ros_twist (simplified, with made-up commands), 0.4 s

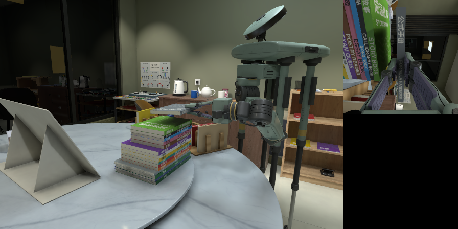R 774 266 229, 53 -84 -6, 4 -5 100, 13. Base. Camera 1203 956 379, -44 -88 -21, -90 45 1

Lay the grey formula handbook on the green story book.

twist: {linear: {x: 0.025, y: 0.007, z: -0.031}, angular: {x: -0.04, y: -0.03, z: 0.00}}
gripper: {position: 0.000}
cmd_vel: {linear: {x: 0.000, y: 0.000}, angular: {z: 0.000}}
